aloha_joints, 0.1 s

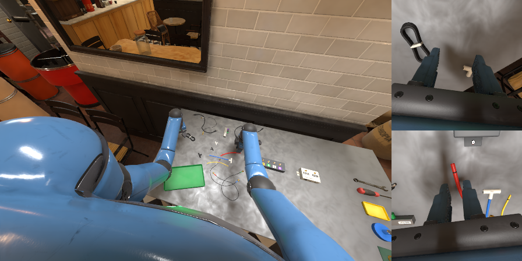R joints -15 33 56 0 -90 -90, 610 -78 57, -1 0 -100, -97 -26 1, 22. L joints 14 19 84 0 -103 29, 535 331 82, 0 -1 -100, -69 72 0, 54. Torso joints 817. Base. Camera 99 29 855, 55 23 -80, 38 -92 0
[0.251, 0.327, 1.474, 0.006, -1.802, 0.514, 0.57, -0.255, 0.584, 0.982, -0.001, -1.570, -1.576, 0.23, 0.817, 0.000, 0.000, 0.000]

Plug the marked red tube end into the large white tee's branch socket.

[0.347, 0.368, 1.401, -0.003, -1.772, 0.303, 0.57, -0.255, 0.584, 0.970, -0.002, -1.554, -1.575, 0.23, 0.817, 0.000, 0.000, 0.000]
